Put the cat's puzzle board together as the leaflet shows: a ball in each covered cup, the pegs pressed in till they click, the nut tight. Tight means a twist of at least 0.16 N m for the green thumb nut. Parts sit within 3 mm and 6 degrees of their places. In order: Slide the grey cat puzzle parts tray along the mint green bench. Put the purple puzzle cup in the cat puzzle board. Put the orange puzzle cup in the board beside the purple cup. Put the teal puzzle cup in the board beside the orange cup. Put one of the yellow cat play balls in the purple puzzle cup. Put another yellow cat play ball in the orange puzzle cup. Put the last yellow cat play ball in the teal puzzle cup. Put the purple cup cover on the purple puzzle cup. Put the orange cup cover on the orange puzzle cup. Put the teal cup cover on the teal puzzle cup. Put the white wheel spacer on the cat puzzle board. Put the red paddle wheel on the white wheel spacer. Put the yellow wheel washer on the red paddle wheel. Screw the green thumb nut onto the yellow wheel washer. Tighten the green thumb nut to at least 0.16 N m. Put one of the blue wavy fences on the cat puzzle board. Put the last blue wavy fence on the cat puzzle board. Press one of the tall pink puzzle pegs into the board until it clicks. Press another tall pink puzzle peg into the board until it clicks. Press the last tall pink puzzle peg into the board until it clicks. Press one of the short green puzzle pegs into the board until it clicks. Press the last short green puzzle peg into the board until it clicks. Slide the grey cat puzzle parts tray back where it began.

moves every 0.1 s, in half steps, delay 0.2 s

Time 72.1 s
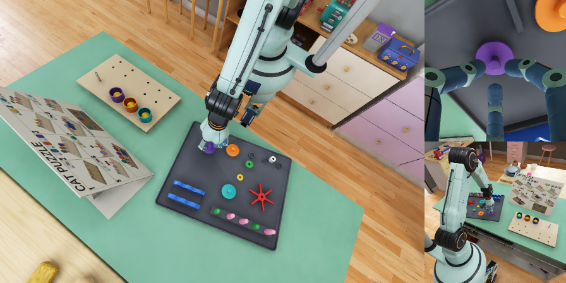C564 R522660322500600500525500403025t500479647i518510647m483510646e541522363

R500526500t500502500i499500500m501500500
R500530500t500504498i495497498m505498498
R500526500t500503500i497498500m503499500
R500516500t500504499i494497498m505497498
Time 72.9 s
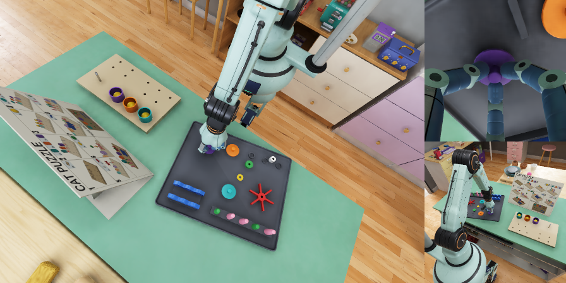C564 R522666322501600500524500403015t500484646i513508646m487508645e539526359

Rt500502499i498499499m502499499
Rt500506497i491495495m509495495
Rt500511494i486491490m514492491
Rt500511494
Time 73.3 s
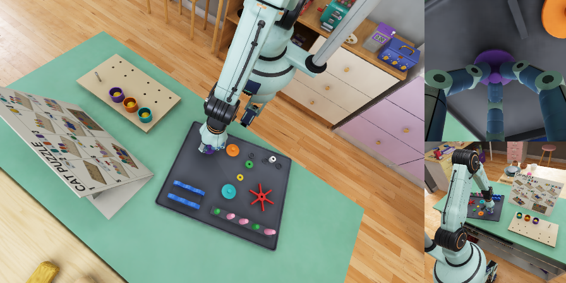C564 R522666322500600500524500403013t500486647i512507647m487507647e539526359

hold
hold
R498484503
R490466505
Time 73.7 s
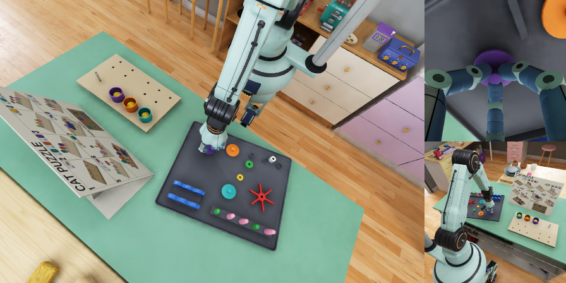C564 R522666322500600500524500403010t500487645i511506645m489506645e539526359

R468456518
R444456531
R423460542502502501500
R410468548
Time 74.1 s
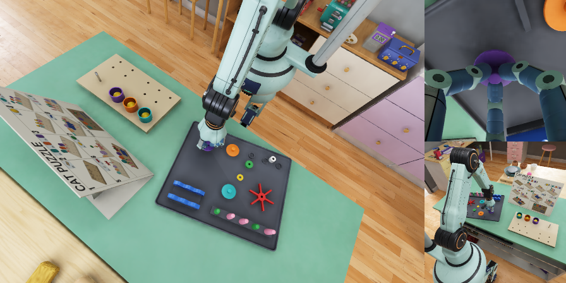C564 R520661323500600500524500403010t500487645i511506645m489506645e539522364

R406476550
R403482551502502501500
R403486551
R405488552
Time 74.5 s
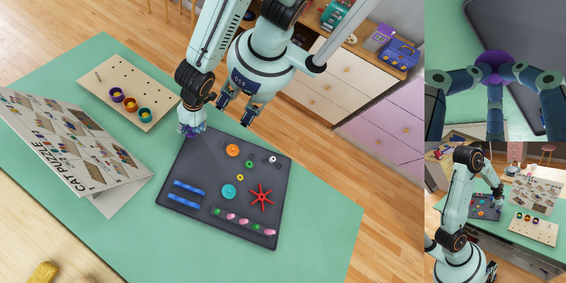C564 R500653333501600500524500403010t500487645i511506645m489506645e533519372

R406490550502502501500
R404492549
R403494551
R402494553500502500500
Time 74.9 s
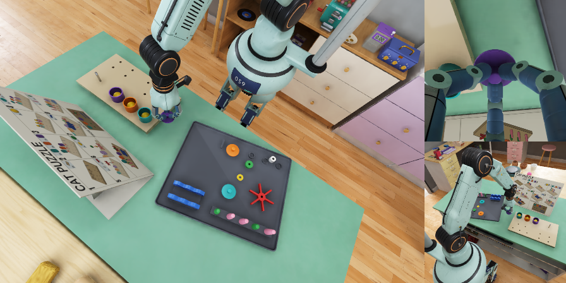C564 R479650344501600500522500402010t500487645i511506645m489506645e524521378

R405496552
R405498552501502503500
R404500549
R404502549
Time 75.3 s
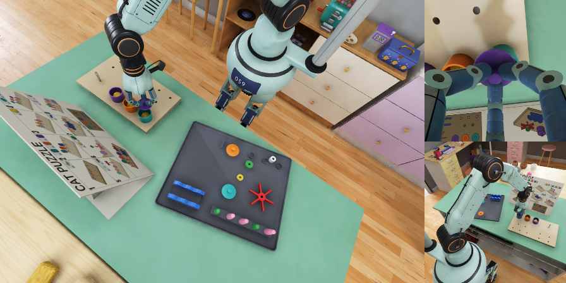C564 R457649355502600500521500402010t500487645i511506645m489506645e514526383

R414504546
R427508540502502501500
R451512526
R473514514
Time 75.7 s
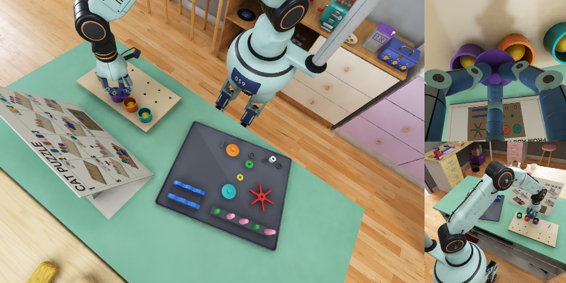C564 R437649366501600500520500402010t500487645i511506645m489506645e503534388

R490510505499500502500
hold
R500500500
hold
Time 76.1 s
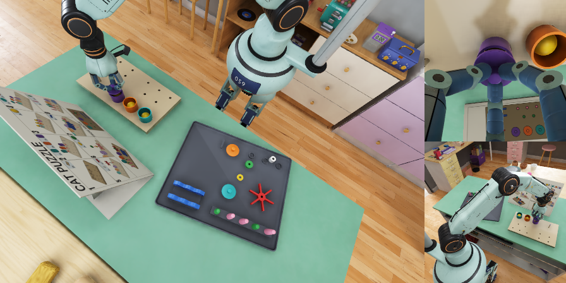C564 R430652370501600501520500402010t500487645i511506645m489506645e499540390

Rt500509495m514494492
R501504498
R499508497503500499500
R498510499
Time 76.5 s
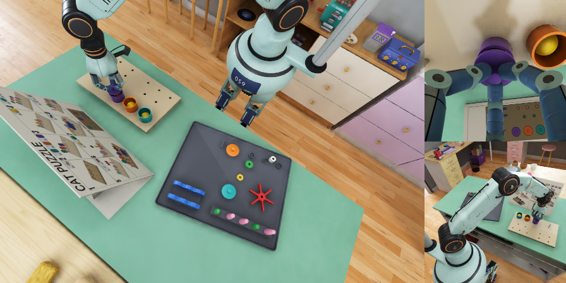C564 R430652370500600500520500402010t500486645i511506645m489507645e499540390

R500510500
R500508500
R500508500
R500508500
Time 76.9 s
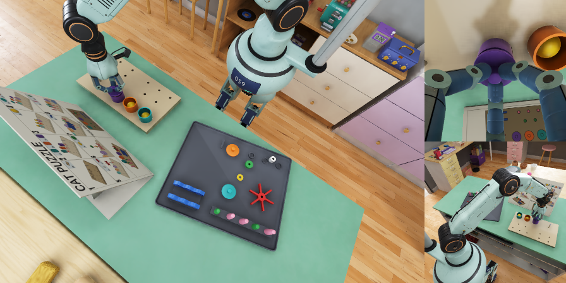C564 R430654369501600502520501402010t500486645i511506645m489507645e498541390

R500508500
R500506500
hold
hold
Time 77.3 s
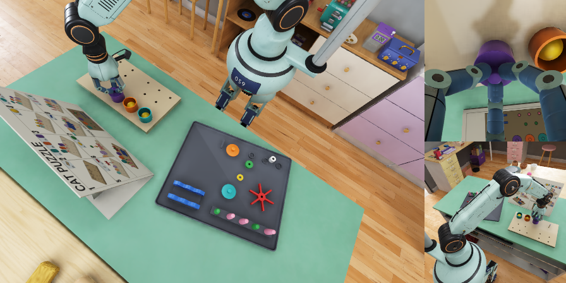C564 R430656369501600502520501402010t500486645i511506645m489507645e498542389

Rt500505498i493496496m507496496
Rt500500501i499500500m501500500
Rt500498500i502501500m498501500
Rt500496500i503502500m497502500
Rt500496499i503502500m497502500
hold
Rt500498500i503502500m497502500
Rt500498501i503502501m497502501
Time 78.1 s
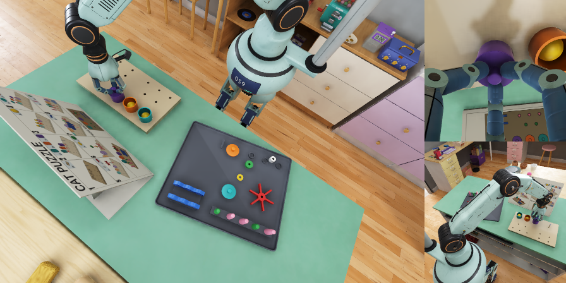C564 R430656370501600502520501402017t500482646i514508645m486508645e497542389

Rt500498501i503502501
Rt500498501m498501501
hold
hold
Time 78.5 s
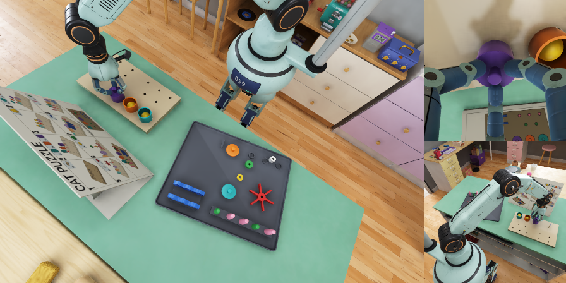C564 R430656369501600502520501402024t500480646i517510646m483510646e497542389

R500490500i501500500
R503478499
R512470496
R525468490t500501500i499499500
R549474478t500504498i494497498m504497498
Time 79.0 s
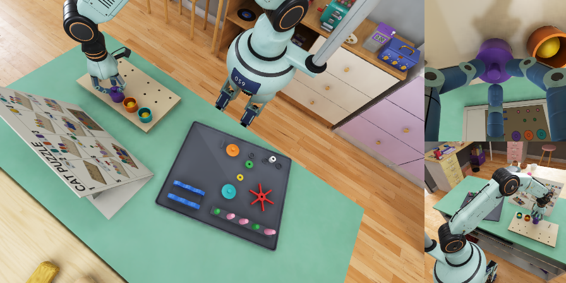C564 R430653369501600502520501402026t500479646i518510646m482511646e498541390

R572484467498498499500t500501500i499500500m499500500
R587490461m500500501
R593492458500496500500t500498501
R596494458
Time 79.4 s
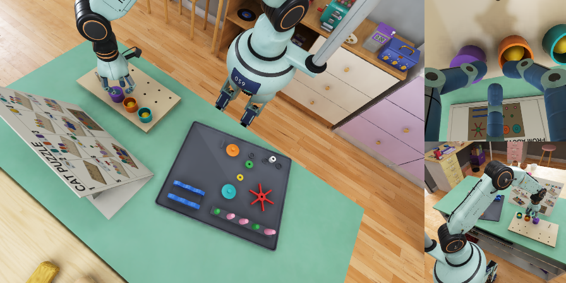C564 R440648365501600501520501402021t500481645i515509646m484509645e505532388

R596496458499496497500
R596498458499496497500
R596500458499496497500
R596502458498496499500
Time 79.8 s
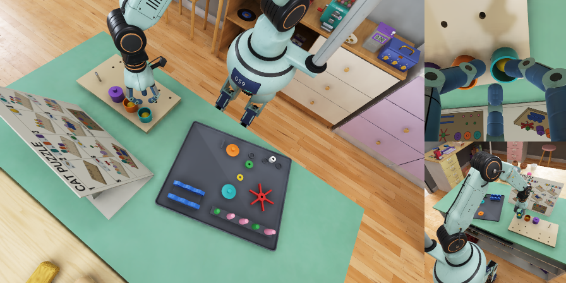C564 R463647355500600501523501403025t500479646i517510646m482510647e517523384

R596502458498496499500
R596502458501496498500
R596504458501496498500
R595504459498496499500
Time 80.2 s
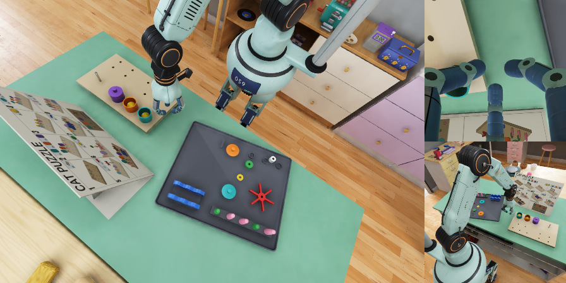C564 R485647346500600501526501403025t500479646i517510646m482510647e527517380

R596504458498496499500
R596508458499496497500
R596510458499496497500
R596510458498496499500
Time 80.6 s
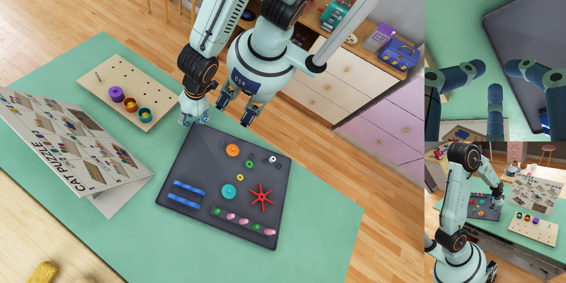C564 R503648338500600501528501404025t500479646i517510646m482510647e537514376

R596512458498496499500
R597516456499496497500
R592522460499496497500
R583528464
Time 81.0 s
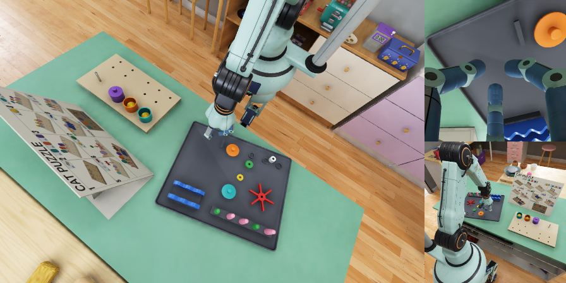C564 R525650329500600501531501405025t500479646i517510646m482510647e545513371

R568532469
R543532479
R520528491498498499500
R505516499
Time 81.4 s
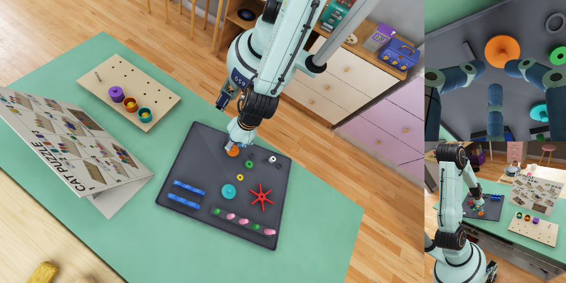C564 R544657321500600501533501406025t500479646i517510646m482510647e552517364

hold
R500500500
hold
R500502500
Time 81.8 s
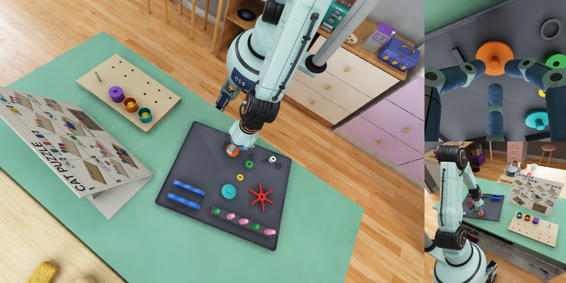C564 R545660321501600500534500406025t500479646i517510646m482510647e552519361

R500514500
R500526500t500504500i498498500m503498500
R500528500t500503499i496497499m505497498
R500524500t500503500i498499500m502498500
R500516500t500504498i494497497m506496497
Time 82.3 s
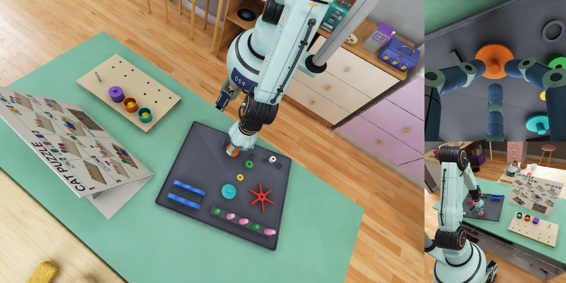C564 R545663321501600500534500406024t500480646i517510646m483510647e552521359

Rt500499500i500501500m499500500
Rt500503499i495497498m505497498
Rt500498501i499499501m498502501
Rt500498501i499499501
